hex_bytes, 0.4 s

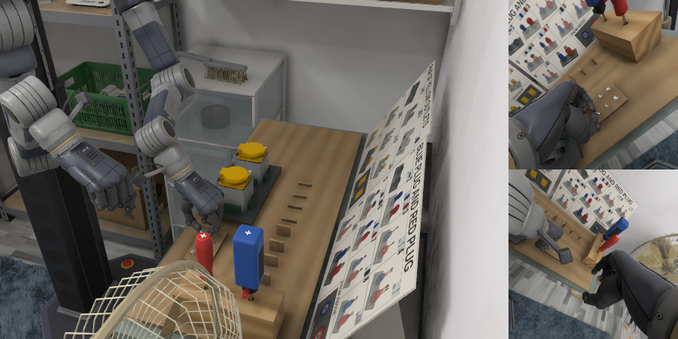R -269 549 703, 0 100 0, 94 0 -33, 26, tips 15 18 124, 15 75 125, 6 43 74, -10 41 66, -21 39 60. L -121 704 808, -1 100 0, -88 -1 47, 0, tips 17 -35 107, 19 -54 108, 6 -43 71, -10 -41 63, -22 -39 57. Base. Camera 743, -1 55 83, 100 1 0

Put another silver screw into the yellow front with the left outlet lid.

800800800800800800BA280080080080080080080080080080080080080080080069A8364727FE7EB691FFF800800800800800800800800800800800800800800800800800800
